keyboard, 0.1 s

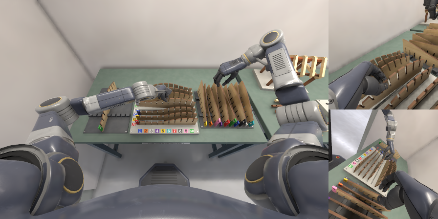R 311 428 439, 0 100 0, -100 0 0, 16, tips 15 32 124, 24 62 125, 6 63 125, -9 40 66, -22 39 59. L 11 525 407, 32 95 -2, -21 5 -98, 1, tips 15 -41 125, 20 -57 126, 4 -55 125, -12 -51 122, -28 -52 110. Base. Head 0 57. Camera 663, 0 84 54, 100 0 0

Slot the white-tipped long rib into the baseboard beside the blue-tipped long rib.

L> f5 x1
